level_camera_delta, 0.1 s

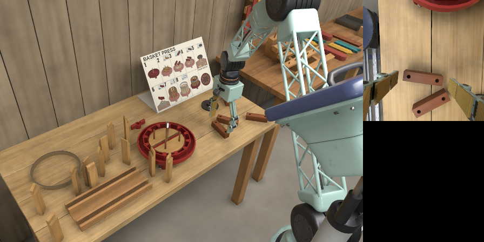R 257 1030 1232, -1 100 -1, -54 0 84, 128. Base. Camera 1096, 4 64 76, 100 -6 0

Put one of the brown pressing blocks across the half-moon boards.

R501510499500500500500
